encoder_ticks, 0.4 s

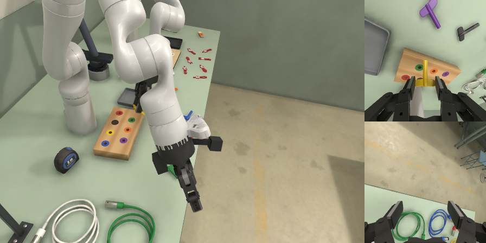R joints -23 19 20 114 -27 17 82, 480 -659 211, 42 -32 -85, 21 -88 44, 85. L joints 54 52 -17 67 -8 54 97, 264 -288 116, -25 -28 -93, 43 -89 15, 41. Camera 442 -947 717, -2 71 -71, 99 11 9
1788,2268,2277,3344,1740,2245,2977,85,2660,2643,1849,2812,1955,2662,3147,41

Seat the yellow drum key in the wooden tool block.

1787,2268,2277,3344,1740,2246,2977,85,2535,2740,1689,2835,1780,2588,3212,31
